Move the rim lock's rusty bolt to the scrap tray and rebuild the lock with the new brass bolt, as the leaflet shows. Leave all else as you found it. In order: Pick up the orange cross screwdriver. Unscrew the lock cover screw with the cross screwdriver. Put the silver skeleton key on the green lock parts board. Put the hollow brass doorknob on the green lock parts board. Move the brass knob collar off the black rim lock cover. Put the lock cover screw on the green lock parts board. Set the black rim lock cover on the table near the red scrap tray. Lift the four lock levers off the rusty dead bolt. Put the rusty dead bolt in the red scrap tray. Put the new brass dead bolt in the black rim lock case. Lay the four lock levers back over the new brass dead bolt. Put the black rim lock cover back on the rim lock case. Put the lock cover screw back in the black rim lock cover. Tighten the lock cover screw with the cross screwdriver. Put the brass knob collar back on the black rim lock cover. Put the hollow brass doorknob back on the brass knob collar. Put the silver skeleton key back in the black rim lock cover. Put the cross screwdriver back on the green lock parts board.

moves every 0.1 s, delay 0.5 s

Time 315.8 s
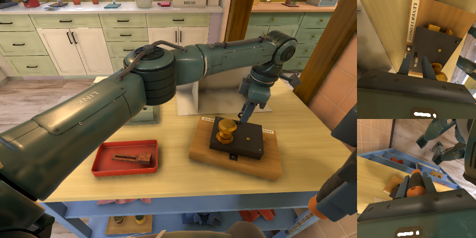C542 R550553273500600501420501440033e618500243 L554591352491600503470500404028e490536320 E519542

L483475495500502499500
L469485490499505499500e454490520
L458493487499506498500
L453498484499507498500
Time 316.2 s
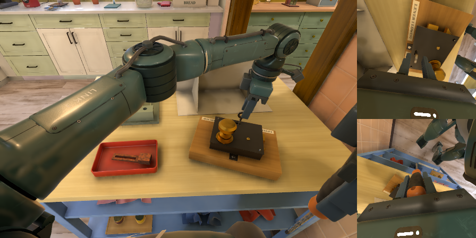C542 R550553273500600501420501440033e618500243 L553584352491600503470500404028e490533319 E519542

L451502483499507498500
L450503483498507498500
L450503483498507499500
L451503483498507499500e447504499
